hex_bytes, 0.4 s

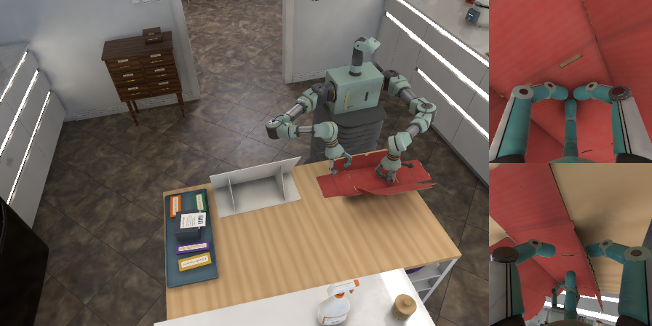R 392 1328 1204, 31 92 -23, 59 1 80, 50, tips 0 -33 134, 28 16 134, -28 17 134. L 626 1367 1156, 0 100 -2, 16 -2 -99, 10, tips 0 14 133, 12 -6 133, -11 -6 133. Base. Camera 1370, -6 72 69, 100 8 0

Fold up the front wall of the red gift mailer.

60876980063785C660A6780080080080080080080080080080880E7F57CE815803C9A8007EE7FE800800800800800800800800800
